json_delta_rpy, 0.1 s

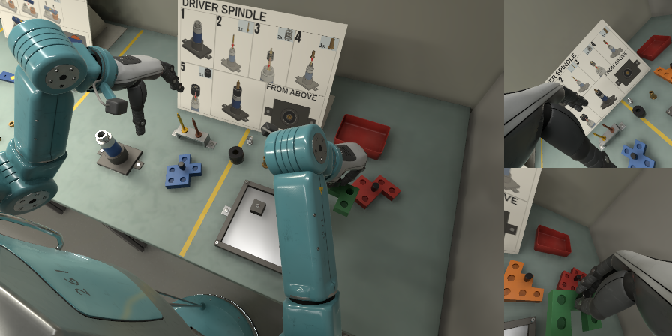R 479 -220 1005, 0 0 -100, 80 -59 0, 6, tips 15 35 124, 24 55 126, 7 58 125. L 418 125 1114, 0 0 -100, -100 0 0, 96, tips 15 12 123, 21 -106 124, 4 -106 125. Base. Camera 164 -255 1565, 41 30 -86, 48 -87 -8

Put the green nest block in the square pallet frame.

{"right": {"grip": 0.00}, "base": {"forward": 14.9, "left": 18.7, "turn_left": 1.1}}
